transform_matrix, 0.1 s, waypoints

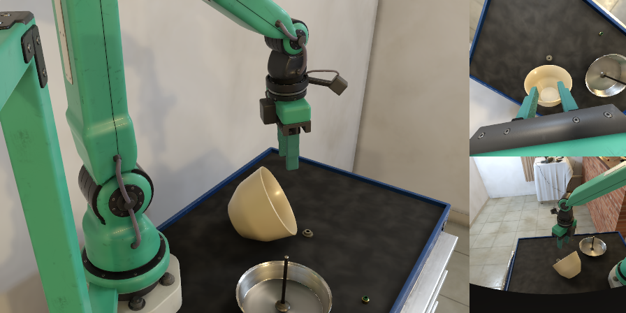R 291 120 180, 9 4 -100, 2 -100 -4, 38. Camera 72 -578 573, 15 87 -48, 99 -17 1
matrix: 0.996 0.017 0.092 0.291 0.014 -0.999 0.038 0.120 0.092 -0.036 -0.995 0.180; gripper: 0.038

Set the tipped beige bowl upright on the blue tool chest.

matrix: 0.995 -0.097 0.011 0.291 -0.097 -0.995 0.007 0.122 0.010 -0.008 -1.000 0.179
